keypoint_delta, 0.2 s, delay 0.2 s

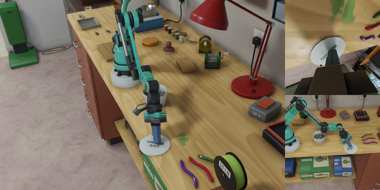R -1 732 837, 3 87 -49, 65 -39 -65, 0. Camera 1632, -4 55 84, 100 7 0

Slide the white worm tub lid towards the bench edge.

R507504470496502503503498497
